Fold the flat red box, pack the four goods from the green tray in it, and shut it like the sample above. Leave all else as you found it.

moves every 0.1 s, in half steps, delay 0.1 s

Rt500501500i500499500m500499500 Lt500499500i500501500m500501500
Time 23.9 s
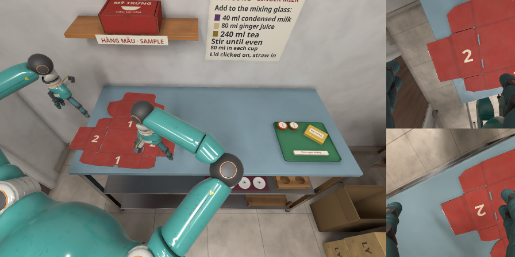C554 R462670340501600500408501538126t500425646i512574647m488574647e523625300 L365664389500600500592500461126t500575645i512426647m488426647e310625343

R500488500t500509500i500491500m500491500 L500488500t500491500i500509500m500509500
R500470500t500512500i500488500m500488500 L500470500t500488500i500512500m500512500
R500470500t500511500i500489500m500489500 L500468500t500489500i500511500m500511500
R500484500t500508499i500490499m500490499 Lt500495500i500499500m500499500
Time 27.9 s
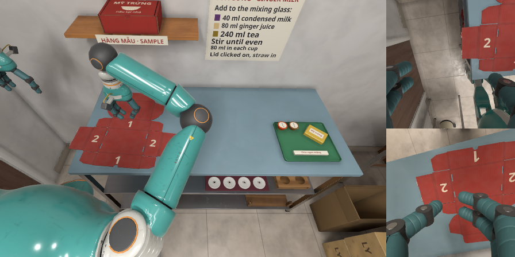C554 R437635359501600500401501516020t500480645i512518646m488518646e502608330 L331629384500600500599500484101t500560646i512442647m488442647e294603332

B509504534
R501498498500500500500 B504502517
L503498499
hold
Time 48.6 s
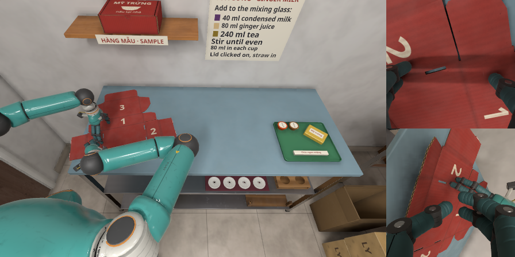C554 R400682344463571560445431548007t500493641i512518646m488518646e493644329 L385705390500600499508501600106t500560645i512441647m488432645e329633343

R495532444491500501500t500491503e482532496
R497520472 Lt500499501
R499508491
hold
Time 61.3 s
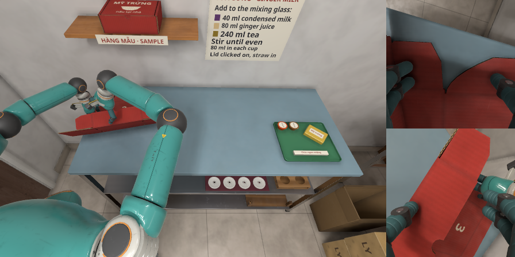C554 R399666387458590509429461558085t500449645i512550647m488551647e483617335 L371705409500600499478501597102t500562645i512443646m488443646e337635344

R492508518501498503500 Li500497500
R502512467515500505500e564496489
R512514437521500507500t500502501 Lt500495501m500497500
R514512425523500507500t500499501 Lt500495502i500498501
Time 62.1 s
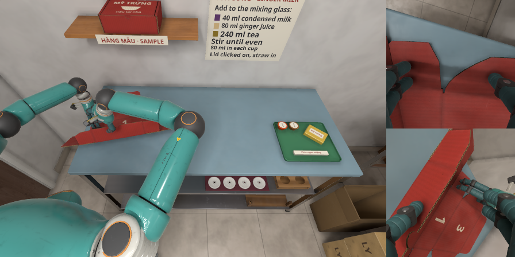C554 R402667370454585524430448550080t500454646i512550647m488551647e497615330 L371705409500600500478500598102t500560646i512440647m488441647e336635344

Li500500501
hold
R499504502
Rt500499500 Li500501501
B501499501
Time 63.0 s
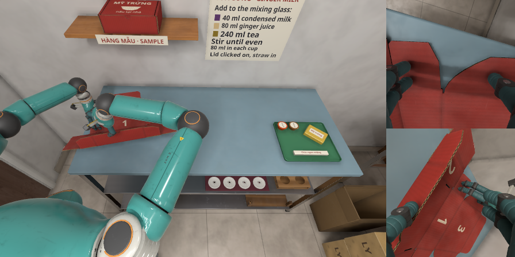C554 R402667368453585524430448549086t500448645i512550647m488551647e500613330 L371705409500600500478500598102t500559646i512440646m488441646e337635344

R498502499 L504532493500506500500i500502501 B503492509
R499502497500504500500 L506532494499506502500 B503491511
R499502497498504499500 L506532494499506502500i500503501 B503490512
R499502497498504499500 L506532494500506500500t500496501 B504489512
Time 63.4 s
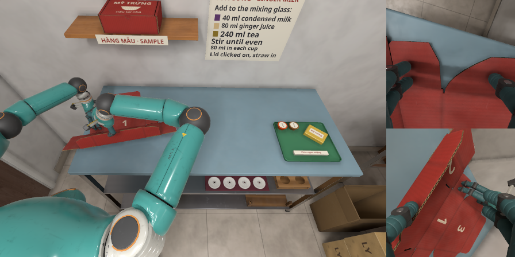C554 R402667368453585525431448549086t500448645i512550647m488551647e501613333 L371705409500600500478500598102t500560645i512441647m488441647e338635343

R497502497500506500500 L504532493500508500500 B505489513
R497504495500506500500 L506532494499508502500 B505488515
R497504495500506500500 L506532494499508502500 B505487516
R497502495500506500500 L504532493499508502500m500501500 B505486516
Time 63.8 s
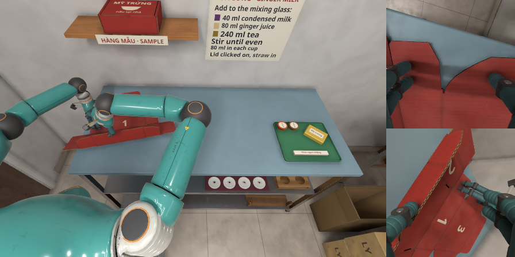C554 R402667368454585524430448549086t500448645i512550647m488551647e502612339 L371705409501600500478500598102t500560645i512441647m488441647e340635342

R497502497500506500500 L504532493499508502500i500503501 B505485516
R497502495500506500500 L504532493499508502500 B505485517
R497502495498506499500 L506532494500508500500i500503501 B506485518
R497502495498508499500 L506532494500508500500 B506485518
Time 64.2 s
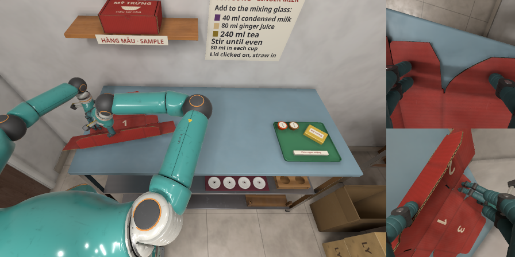C554 R402667368453585525430448549086t500448645i512550647m488551647e503612346 L371705409500600500478500598102t500560645i512441647m488442647e343635341

R496502494500508500500 L504532495499508502500 B506485518
R496502494500506500500 L504532495499508502500t500495502 B506485518
R497502495500506500500 L502532494500508500500i500504501 B506485518
R497502495500506500500 L502532494500508500500 B505485517
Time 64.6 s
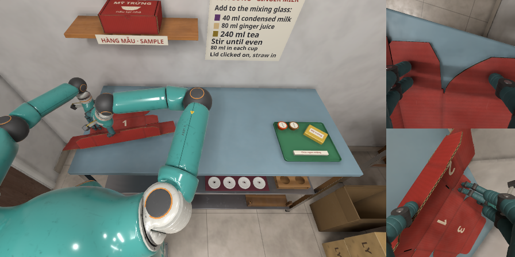C554 R402667368453585524430448549086t500448645i512550647m488551647e503611353 L371705409500600500478500598102t500560645i512441646m488441647e346635340

R495502496500506500500 L500532494499508502500 B505485517
R496502494498506499500 L500532494499508502500m500501500 B505486516
R496502494498506499500 L500532494497506501500 B505487515
R495502496500506500500 L500532494497506501500t500495500 B505487514
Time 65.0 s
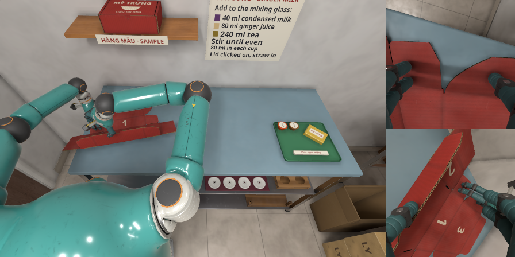C554 R402667367453585524430448549086t500448645i512550647m488551647e502611360 L371705409500600500478500598101t500560646i512441646m488441646e348635339

R496502499500506500500 L500532494500506500500i500505501 B504488514
R498504499500506500500 L500532494498506499500 B504489513
R497502497500504500500 L498532493497506501500e500508500 B504490511
R497502497500502500500 L497532495499504502500i500505502m500501501e498506499 B503492510
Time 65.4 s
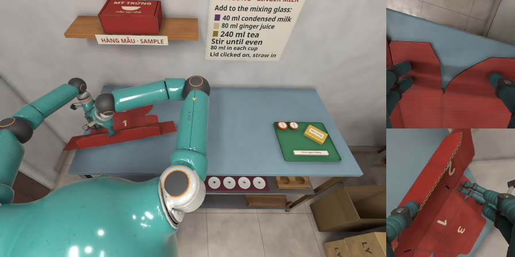C554 R402667368453585524430448549086t500448645i512550647m488551647e502611366 L371705409501600500478500598102t500560645i512441646m488441646e350636338

R496502499500504500500 L497532495499504502500e497510497 B503493509
R496502499 L496532494500504500500i500506502e497514495 B502494508
R496502499498502499500 L494532494m500502501 B502495506
L492532493499502502500 B501496504
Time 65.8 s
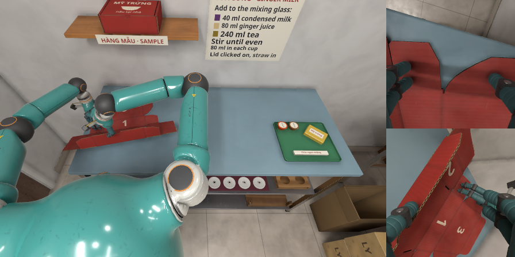C554 R401667368453585524430447549086t500448645i512550647m488551647e501611370 L371705409501600500478500598102t500559645i512440646m488441646e351634338

L492532493 B501497503
Li500507502
hold
hold
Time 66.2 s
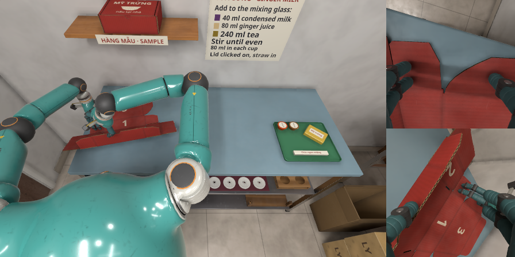C554 R401667368453585524430448549086t500448645i512550647m488551647e501611371 L371705409500600500478500598102t500560645i512441646m488441647e352634338

R531478502497500503500t500501500i500495500m500494500 L501458503500496500500t500492501i500509501m500507501
R566456504496500507500i500488500m500488500 L506414500500490500500t500487500i500513500m500512500
R591462512494500513500m500488500 L524396491502476501500i500510499
R601488518490500518500i500488500m500488500 L535420471499458502500i500503499m500503499
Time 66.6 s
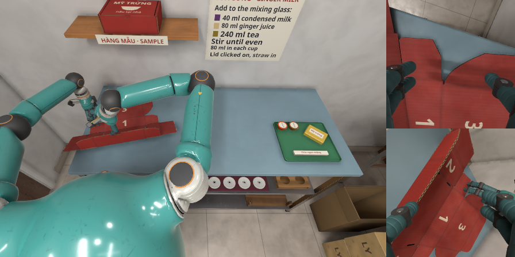C554 R408662368451584522431447550081t500448645i512546647m488546647e510609370 L371695409501600500474500597088t500553646i512449647m488447647e350630338

R601502526489500520500i500488500m500488500e635512445 L540434467500448500500t500499500e480458491
R598504529488500519500i500488500m500488500e629504432 L538446466500444500500t500496501i500509500m500509500
R598504529488500519500i500488500m500488500 L539452464498442499500t500503500i500502500m500503500
R600506530487502521500i500488500m500488500 L541454463498442499500t500498500i500504500m500504500
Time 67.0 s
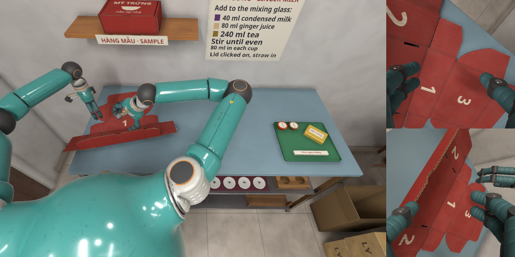C554 R430660373439578516439442554067t500448645i512532647m488532647e539610358 L379679402500600501441499581078t500548646i512454646m488452646e346620336

R597508538487504521500i500487500m500488500 L541452465498442499500t500500499i500497500m500499500
R589514550487506521500i500487500m500488500 L540460462498442499500t500499500m500499500
R573524568483510520500t500504500i500494500m500494500 L538472453499442497500e490478493
R552532580481516519500t500513500i500496498m500496498 L538486447499444496500e483484488
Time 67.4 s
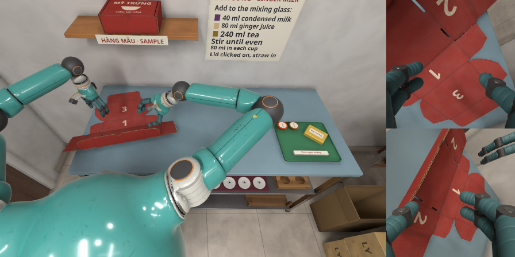C554 R450661381428568510451439562053t500449645i512518647m488519647e558611342 L389669394500600501412500548074t500547645i512456647m488455647e344615335

R536538585480520517500t500505500i500496500m500497500 L537504438500444494500e475496486
R528540589480520517500t500510500i500495500m500495500 L537520430500442494500
R525540590481520515500t500512500m500497501 L536532428500442494500
R523538592481522515500i500498500m500497500e476544530 L536542434501448492500
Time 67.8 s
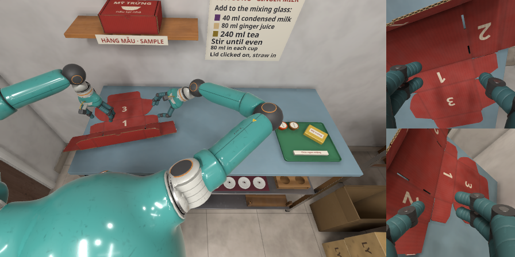C554 R459668400420559511469444577039t500457645i512513647m488514646e559619343 L397669381503600503400503507075t500547646i512455647m488455647e339613331

R522542589481522515500t500512500 L527568454500462494500
R519550584483520513500t500512500 L518588478499478497500
R511566575486516510500t500512500e462580528 L511578493
R504576560492510506500t500512500e459584522 L506556500501498498500
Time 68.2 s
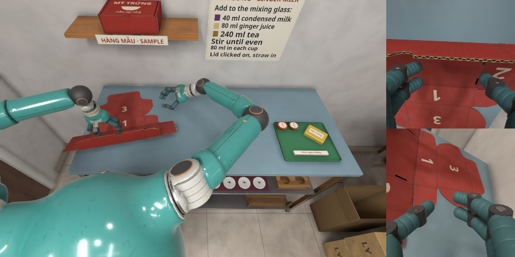C554 R464677420416552515487454588022t500472646i512511647m488511647e552630350 L404683370506600505403507478075t500547646i512455647m488455647e337620330

R500568538497506503500t500512500 L503546499506500500500
R495548522t500507498i500494498m500493498 L502540494514500502500
R497524510t500515492i500486494m500486494 L504534489522500505500e495506496
Rt500502500i500499500m500499500 L503536484527500507500
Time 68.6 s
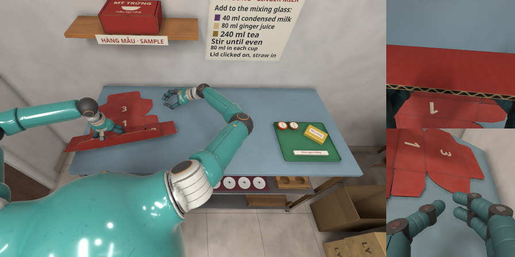C554 R464691430415550517493457590008t500485645i512510646m488510646e544644354 L405693370505599510403507477075t500547646i512455647m488455647e336626330

Rt500508498i500497499m500497499 L503536484533500509500
Rt500495504i500508503m500508503 L502536486532500506500
Rt500498502 L505524491522500503500
L504516495512500502500
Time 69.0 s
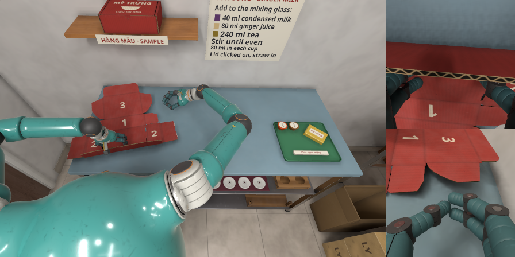C554 R464692430415550518493456590000t500492643i512505645m488505645e544645354 L405701367500595532402507479075t500547646i512455647m488455647e336630330

L501514498508500502500
L499514497508500502500
L499512497508500502500
L501514498506500502500
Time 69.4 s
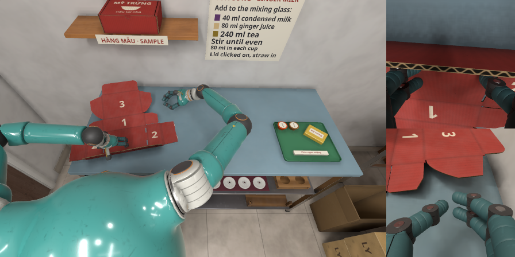C554 R464692430415550518493456590005t500489645i512510646m488510646e544645354 L406704367498592540402507480075t500547646i512455647m488455647e336632330

L501514498
L498514499501500498500
hold
L498512499
